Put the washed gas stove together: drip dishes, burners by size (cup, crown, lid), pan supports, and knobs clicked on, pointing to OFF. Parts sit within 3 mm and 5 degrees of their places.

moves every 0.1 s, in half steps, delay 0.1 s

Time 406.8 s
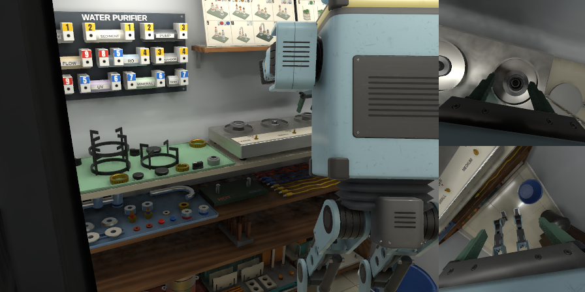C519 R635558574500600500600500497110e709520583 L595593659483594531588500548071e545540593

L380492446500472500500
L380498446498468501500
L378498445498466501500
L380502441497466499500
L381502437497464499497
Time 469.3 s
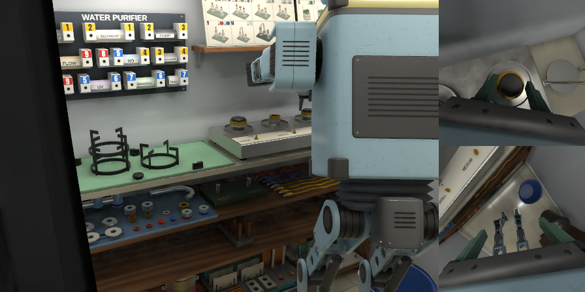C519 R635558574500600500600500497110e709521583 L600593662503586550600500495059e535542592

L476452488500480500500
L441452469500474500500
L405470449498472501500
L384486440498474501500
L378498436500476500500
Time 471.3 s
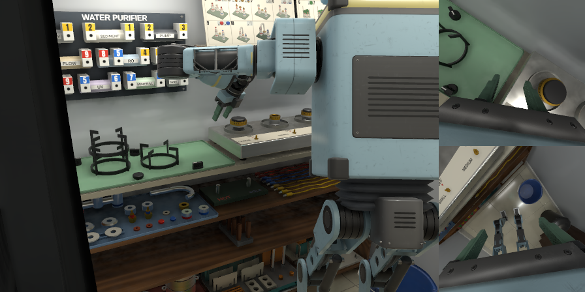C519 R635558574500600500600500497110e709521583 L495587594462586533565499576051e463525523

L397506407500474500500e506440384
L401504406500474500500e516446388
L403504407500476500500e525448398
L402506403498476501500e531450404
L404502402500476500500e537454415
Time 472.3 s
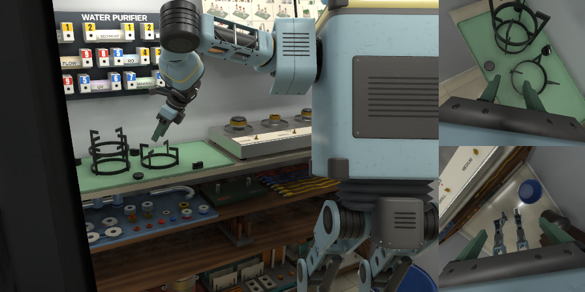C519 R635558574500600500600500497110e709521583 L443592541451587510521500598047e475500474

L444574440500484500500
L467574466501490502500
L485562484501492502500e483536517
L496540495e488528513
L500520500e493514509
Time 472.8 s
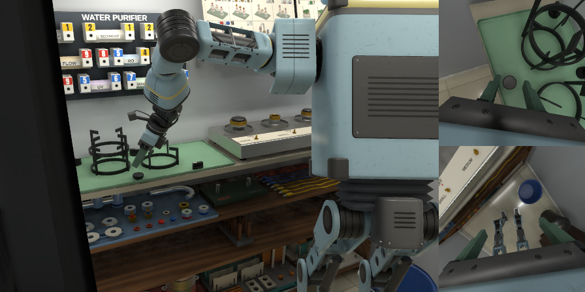C519 R635558574500600500600500497110e709521583 L430609528450586503506500600047e472506475

L502508499e497506503
hold
hold
hold
hold
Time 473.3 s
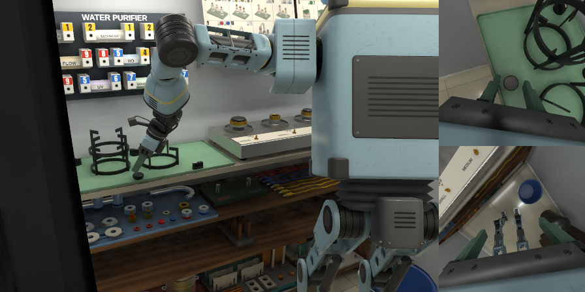C519 R635558574500600500600500497110e709521583 L430612527450586503505500600047e472508476

L496512501
L493524503497500499500
L495526504
L496522501
L500514500
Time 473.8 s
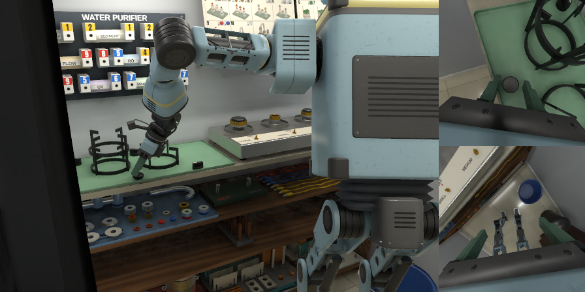C519 R635558574500600500600500497110e709521583 L429616528450587502505501600047e470510479

L500508500
L500504500
hold
hold
L500500500500500500482
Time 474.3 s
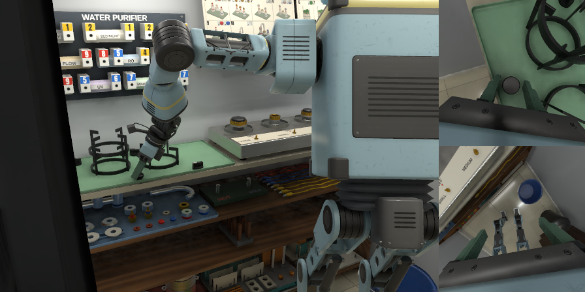C519 R635558574500600500600500497110e709521583 L429618528450587502505501600047e469511480

hold
hold
hold
hold
L500500500500500500493
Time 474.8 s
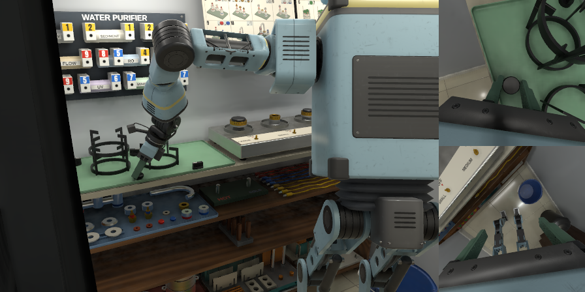C519 R635558574500600500600500497110e709521583 L429618528450587502505501600035e469511480

hold
L500500500500500500504
hold
hold
hold
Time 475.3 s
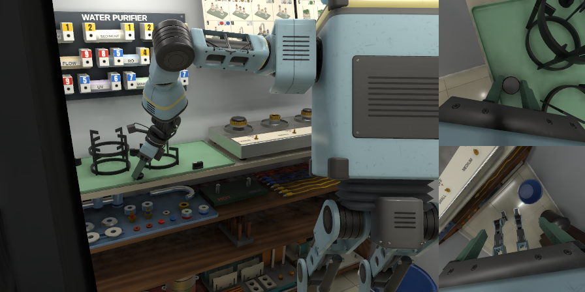C519 R635558574500600500600500497110e709521583 L429618528450587502505501600035e469511480

hold
L501472502502502499500
L507442508502508499500e519470467
L522414524500514500500e525458465
L541402544501520502500
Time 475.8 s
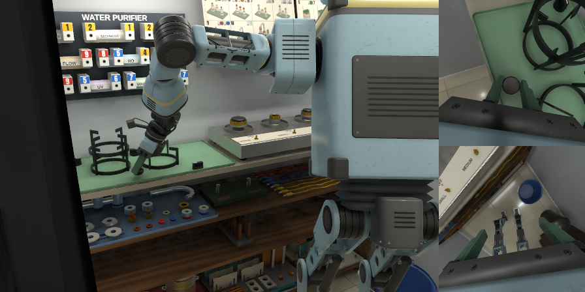C519 R635558574500600500600500497110e709521583 L430612529451587504508500600035e471508477

L563416568500524500500
L579438587500528500500
L587462597500530500500e485508527
L592478599502528499500e475526540
L595486600502526499500e467534558
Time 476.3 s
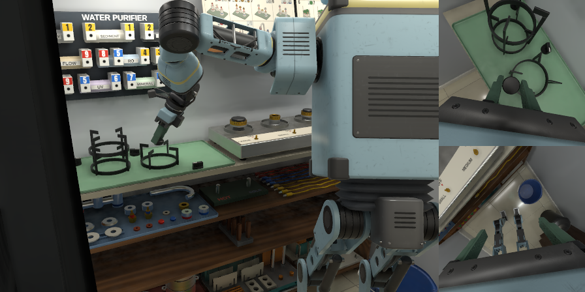C519 R635558574500600500600500497110e709521583 L450592550453587516533500594035e472503479

L596488598500524500500e465538574
L596488598500526500500e468544583
L598488597500528500500
L599488594500530500500
L603488593502530499500
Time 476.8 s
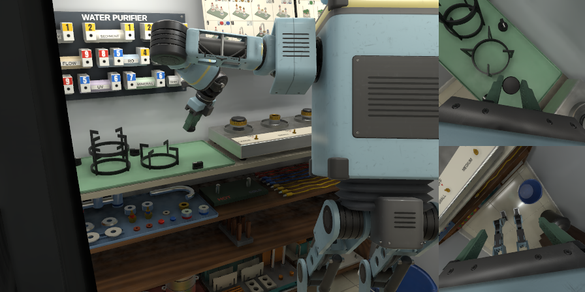C519 R635558574500600500600500497110e709521583 L475589577458587527555500583035e463514502

L605488592502532499500
L604488590500532500500
L603488588500532500500
L605488588500532500500
L608486584502530499500e536540615
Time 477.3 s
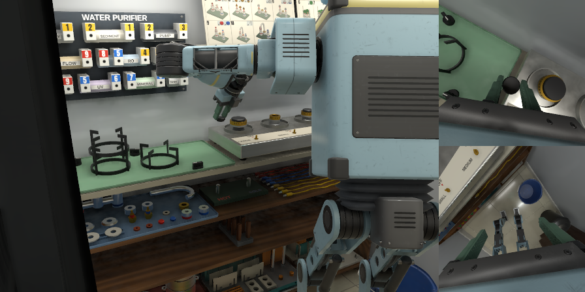C519 R635558574500600500600500497110e709521583 L504586601468587539577500563035e466529533

L609486582502530499500
L609486582501530502500
L610488579500528500500
L612488579502528499500
L612488577502528499500
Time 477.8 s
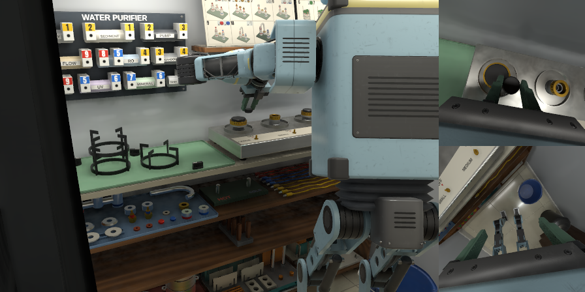C519 R635558574500600500600500497110e709521583 L530583622479587545591500542035e477536557

L606496573500528500500
L594506564500528500500
L569524546502526499500
L541538527502518499500
L515536511502510499500
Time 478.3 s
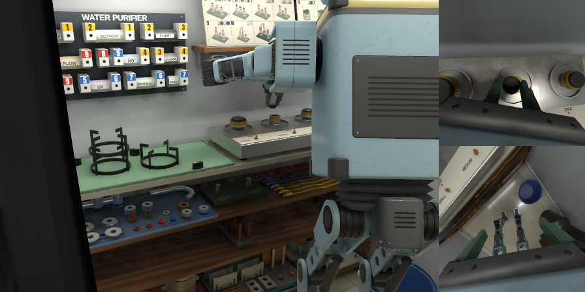C519 R635558574500600500600500497110e709521583 L557584641491586550599500516035e496541576

L503520503500506500500
L500508500
hold
hold
hold
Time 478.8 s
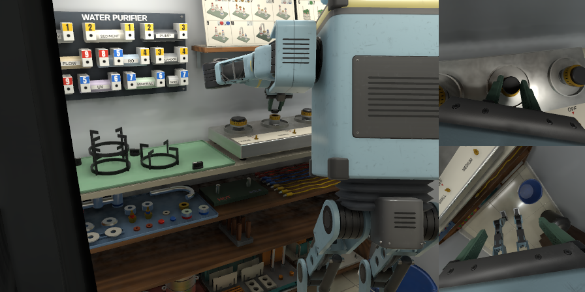C519 R635558574500600500600500497110e709521583 L559589642493586550599501513035e496542575

hold
L500508496
L503516492
L502518495
L501514497
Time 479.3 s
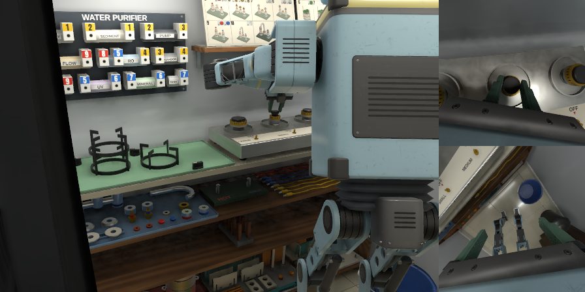C519 R635558574500600500600500497110e709521583 L559590641493586550599500513035e496543575

L500510500
L500506500
hold
L500502500
hold
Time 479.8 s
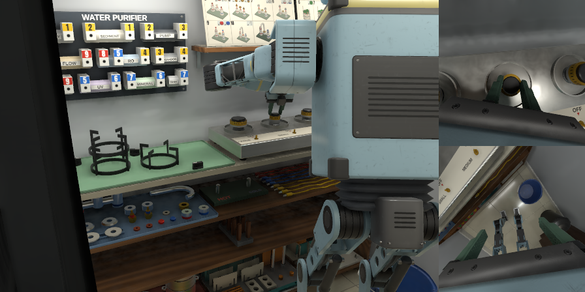C519 R635558574500600500600500497110e709521583 L559593640493586550599501513035e496544575

hold
hold
L500502500499500498512
hold
hold
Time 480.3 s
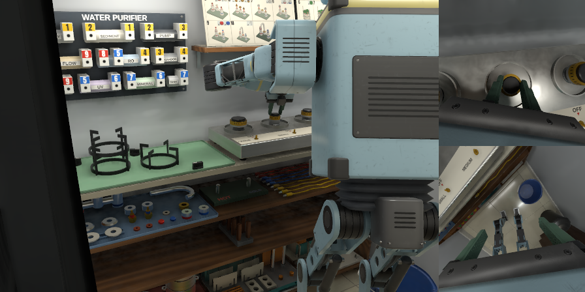C519 R635558574500600500600500497110e709521583 L559593640493587550599500513039e496544575

hold
hold
hold
L491484495500490500500
L477468485498480501500
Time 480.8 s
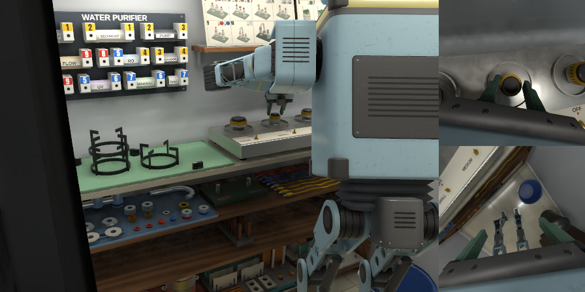C519 R635558574500600500600500497110e709521583 L559593640493587549599500514047e496543575

L444470466496480500500
L412482444496482500500
L394490432497482499500
L391494429497482499500
L391496429497482499500e425466407
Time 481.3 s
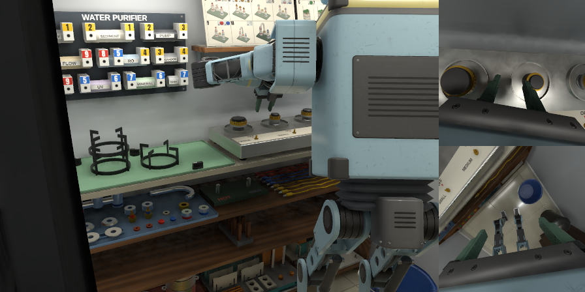C519 R635558574500600500600500497110e709521583 L542587629486588546595500530047e484540565

L393494430497484499500
L393494430496484500500
L391494429496482500494
L391494431497480499500
L391494429497480499491
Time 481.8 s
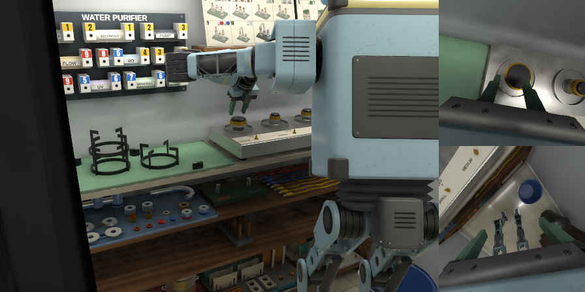C519 R635558574500600500600500497110e709521583 L513585610480589541590500545043e467530537

L392494428497478497500
L391494429497478497493
L391494431495478498500
L391494429495478498493e510460399
L393494430497478499500
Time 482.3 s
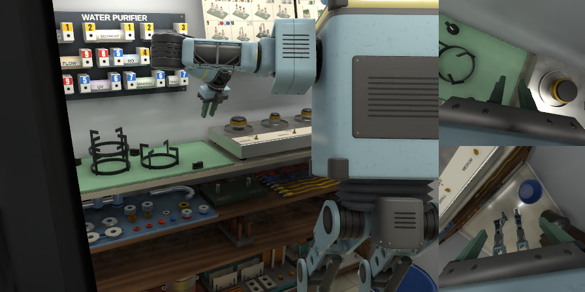C519 R635558574500600500600500497110e709521583 L483583590474591534579499562027e463516506

L392494428497478499500
L392494428497478497500
L392494428497480497500e523476437
L393494430497480499500e521484444
L393494430499482498500e520486453
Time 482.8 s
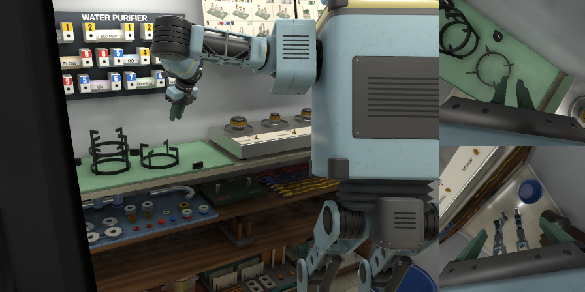C519 R635558574500600500600500497110e709521583 L455582571471592526565499576020e469507484

L392494428497482499500e518488465
L392494428497482499500e513494473
L396494431497482497500e509496484
L404496436499482498500e505502490
L427506451499482498500e498508501
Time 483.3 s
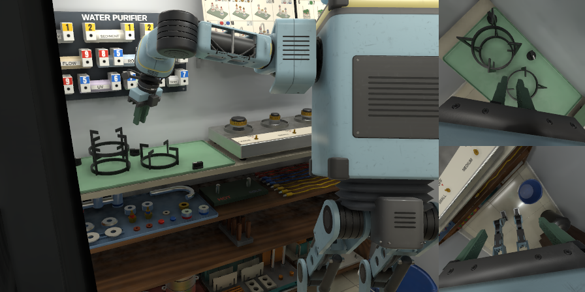C519 R635558574500600500600500497110e709520583 L426580552469593519551499586020e473504475

L454514471499484498500
L480516488497488499500
L494512496
L500506500500496500500
L502502499500498500500
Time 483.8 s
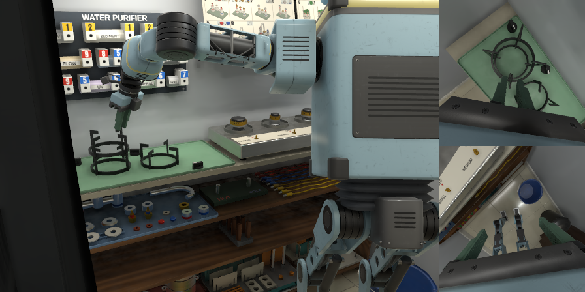C519 R635558574500600500600500497110e709521583 L415583544469594514540500592020e472506476

hold
L500500500
hold
hold
L497516503
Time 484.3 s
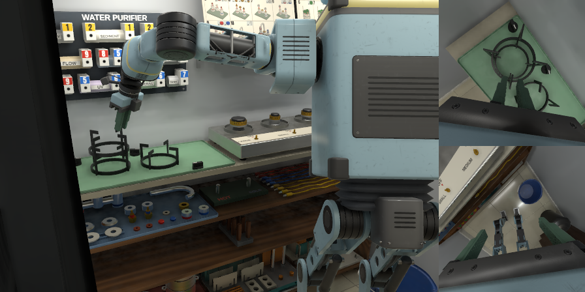C519 R635558574500600500600500497110e709521583 L415583544468594514539500592020e472506476

L491532506
L493536505
L496532501
L500522500
L500514500498500501500
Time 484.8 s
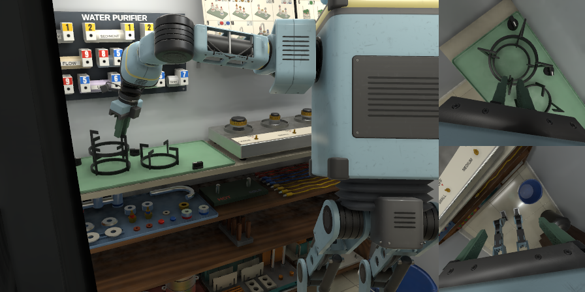C519 R635558574500600500600500497110e709521583 L413591545469594514539500592020e470507480

L500508500
L500504500
hold
L500498500500500500480
hold
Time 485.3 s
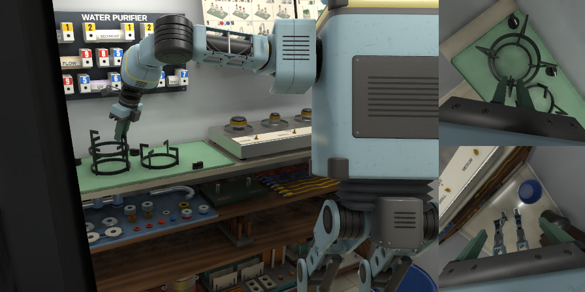C519 R635558574500600500600500497110e709521583 L413592545468594513539500592019e470508480

L500500500
hold
hold
hold
L503472501500504500500e506500487
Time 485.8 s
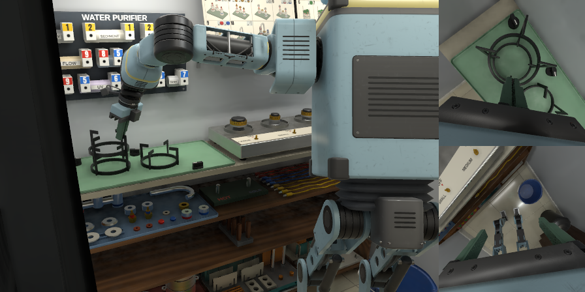C519 R635558574500600500600500497110e709521583 L413592545468594513539500592003e470508480

L509442505502508499500e512492476
L531416520502512499500e516478474
L560410532501514502500e517474476
L587432547501508502500e511476489
L606464557500498500500e500486506
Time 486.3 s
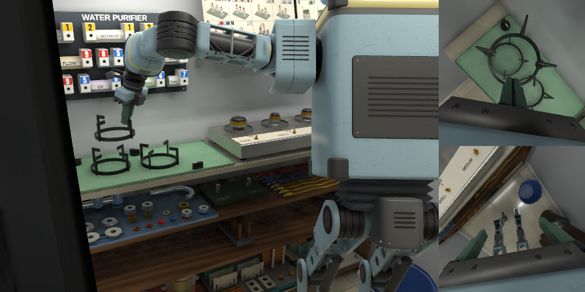C519 R635558574500600500600500497110e709521583 L423574550470594516547500588003e473503475

L615494563500494500500e490496523
L618510566502494499500e482504537
L618516566502494499500e477514550
L617514562500494500500e473522562
L617510564500496500500e471530574
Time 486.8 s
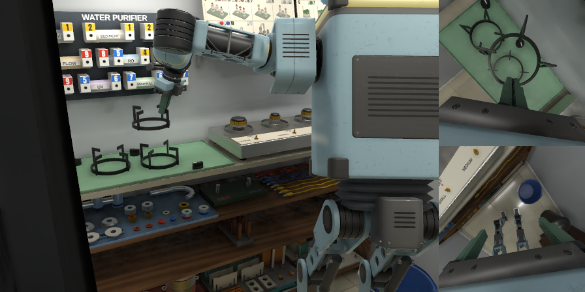C519 R635558574500600500600500497110e709521583 L450574565469594515543500590003e470503483

L618506566e472538588
L618502566502516499500e479544588
L619498567502534499500
L619494569502548499500
L619490567501552502500
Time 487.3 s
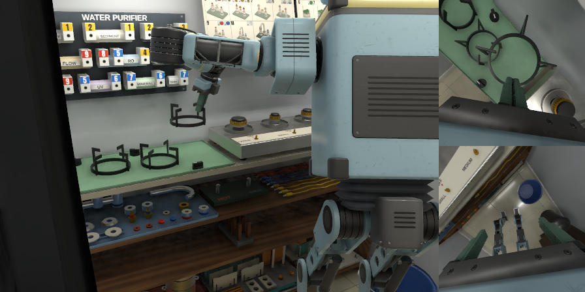C519 R635558574500600500600500497110e709521583 L482576583471594518552500586003e463514506

L619486567501554502500
L619484567502554499500
L621482569502554499500
L621484567500554500500e539542616
L621484567502554499500
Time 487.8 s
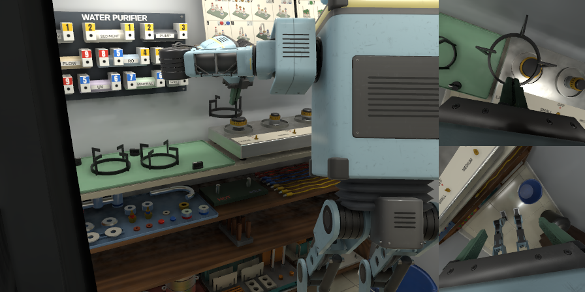C519 R635558574500600500600500497110e709521583 L518572603485594531589500545003e469531542

L621486567502552499500
L620490565503540501500
L621492567503530501500
L619494567502524499500
L618494566502524499500
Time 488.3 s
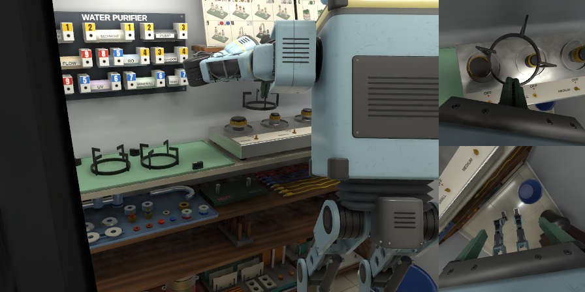C519 R635558574500600500600500497110e709521583 L547570620496594534599500510003e484537565

L617496564502522499500
L618500566502522499500
L618506566502526499500
L613516563502526499500
L597534555502524499500
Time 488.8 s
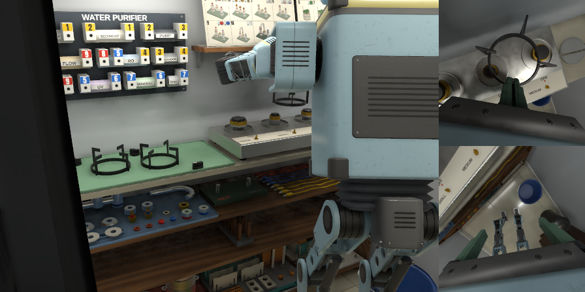C519 R635558574500600500600500497110e709521583 L582571640505594533599500485003e516538588

L578550545502522499500
L548558529502516499500
L523558515502510499500
L507542506
L501520502501502497500
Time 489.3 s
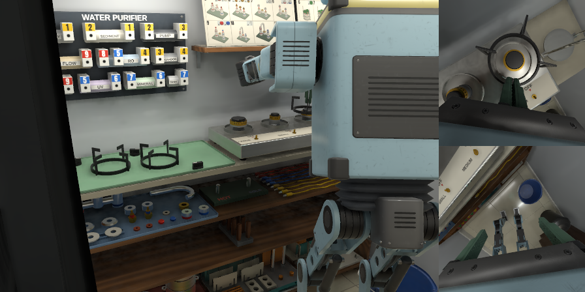C519 R635558574500600500600500497110e709521583 L597584649510594532595501470003e528542590

L500508500
L497502499
hold
hold
hold
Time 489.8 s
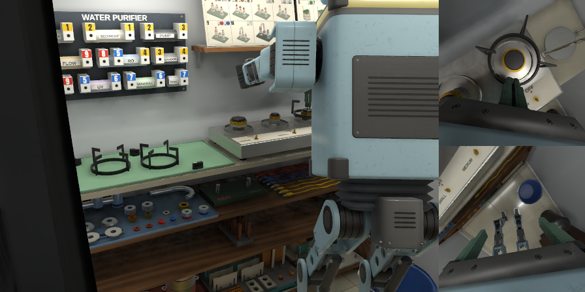C519 R635558574500600500600500497110e709521583 L597586649511594532595500469003e527543590

L496512500
L494526500
L496528500502500499500
L498518501
L500510500
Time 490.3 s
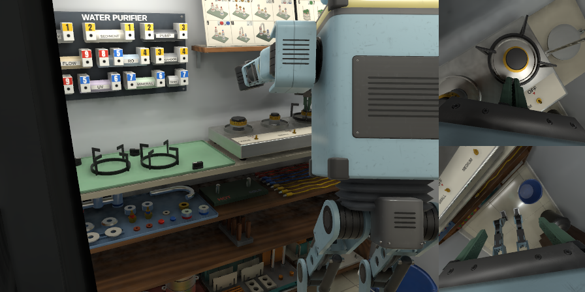C519 R635558574500600500600500497110e709521583 L596590649511594533595500469003e526545589

L500508500
hold
hold
hold
hold
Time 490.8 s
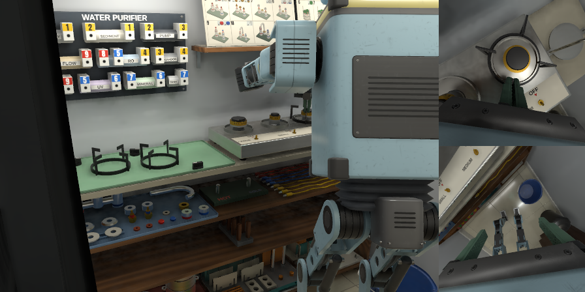C519 R635558574500600500600500497110e709521583 L596592649511594533595500469003e526546589

hold
L500500500500500500516
hold
hold
hold
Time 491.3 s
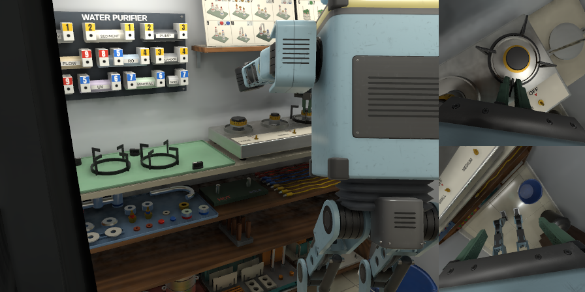C519 R635558574500600500600500497110e709521583 L596592649511594533595500469019e526546589

hold
hold
L491476495500490500500
L478452487500480500500
L443454471500470500500
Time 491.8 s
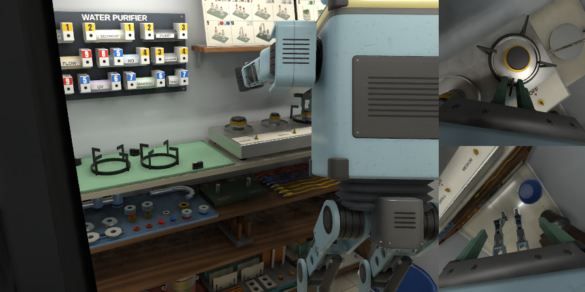C519 R635558574500600500600500497110e709521583 L595591648510594533596500472019e526545589

L408474450498466501500
L385494437498466501500
L382506434500470500500
L382512434500470500500
L384512434498470501500
